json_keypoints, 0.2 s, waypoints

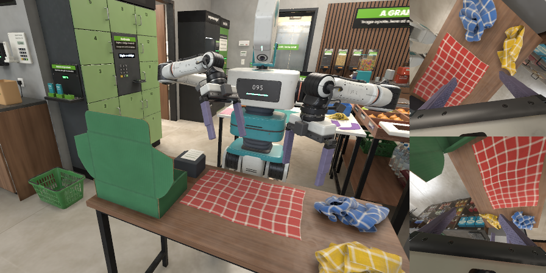R 535 -3 302, 36 39 -85, -87 47 -15, 128. L 511 233 218, 0 0 -100, 70 72 0, 128. Base. Camera 1186 205 558, -85 -38 -36, -42 91 2
{"right": {"points": [491.7, -50.3, 403.5, 599.4, -38.0, 313.3, 470.7, 31.4, 290.6]}, "left": {"points": [511.3, 233.1, 337.7, 562.5, 286.6, 217.8, 459.6, 180.3, 217.6]}, "base": [0.0, 0.0, 0.000]}

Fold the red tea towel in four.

{"right": {"points": [493.6, -58.3, 395.4, 587.1, -67.2, 290.2, 463.7, 13.6, 277.8]}, "left": {"points": [511.2, 233.1, 337.9, 562.4, 286.5, 218.0, 459.5, 180.2, 217.9]}, "base": [-0.2, 0.0, 0.000]}
